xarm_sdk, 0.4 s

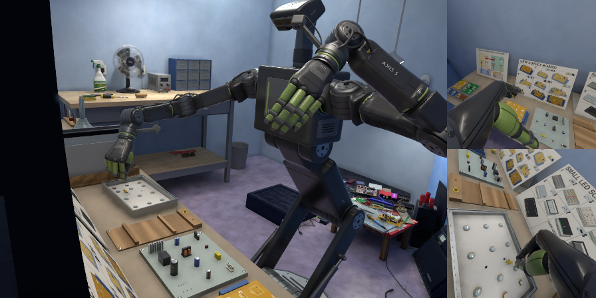R 572 -249 64, 1 -1 -100, 71 70 0, 0, tips 14 40 125, 17 52 126, 7 44 72, -10 41 64, -21 39 58. L 438 329 388, 36 -42 -84, -76 -65 1, 96, tips 15 12 123, 21 -106 124, 4 -106 125, -13 -107 122, -28 -104 102. Base. Camera 919 828 513, -55 -78 -29, -82 56 5
right.set_servo_cartesian([571.8, -249.5, 63.9, -180.0, 0.9, 134.7])
right.set_gripper_position(0)
right.move_thumb(14.2, 40.1, 124.6)
right.move_index(16.9, 51.6, 125.7)
right.move_middle(6.6, 43.5, 71.7)
right.move_ring(-9.8, 40.9, 63.5)
right.move_little(-21.5, 39.4, 57.5)
left.set_servo_cartesian([437.9, 328.5, 387.7, 179.6, -33.3, -49.0])
left.set_gripper_position(850)
left.move_thumb(15.0, 12.0, 123.1)
left.move_index(21.1, -105.7, 124.2)
left.move_middle(4.0, -106.2, 125.3)
left.move_ring(-12.5, -106.9, 121.5)
left.move_little(-28.1, -104.4, 102.2)
base.move(0.0, 0.0, 0.0)

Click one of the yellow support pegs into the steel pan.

right.set_servo_cartesian([570.4, -249.0, 58.3, -179.9, 0.3, 141.4])
right.set_gripper_position(71)
right.move_thumb(14.2, 28.4, 124.5)
right.move_index(15.2, 65.3, 126.6)
right.move_middle(6.6, 43.5, 73.7)
right.move_ring(-9.8, 40.9, 65.7)
right.move_little(-21.5, 39.3, 59.7)
left.set_servo_cartesian([438.0, 328.4, 387.8, 179.6, -33.4, -49.0])
